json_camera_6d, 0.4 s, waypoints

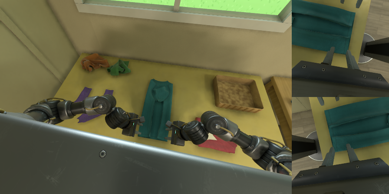R 120 204 689, -40 29 87, 19 -90 39, 37. L -36 180 703, 44 43 79, -18 90 -39, 37. Base. Head 12 60. Camera 1567, 0 -50 -87
{"right": {"position": [0.120, 0.204, 0.689], "rotation": [-0.898, -0.319, -0.302, 0.190, -0.902, 0.387], "gripper": 0.037}, "left": {"position": [-0.036, 0.180, 0.703], "rotation": [0.881, -0.022, -0.473, -0.185, 0.904, -0.386], "gripper": 0.037}, "base": [0.000, 0.000, 0.000], "head": [0.202, 1.050]}

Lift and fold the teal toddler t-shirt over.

{"right": {"position": [0.107, 0.228, 0.730], "rotation": [-0.891, -0.354, -0.284, 0.185, -0.855, 0.484], "gripper": 0.037}, "left": {"position": [-0.023, 0.209, 0.740], "rotation": [0.890, -0.063, -0.452, -0.186, 0.854, -0.487], "gripper": 0.037}, "base": [0.000, 0.000, 0.000], "head": [0.201, 1.050]}
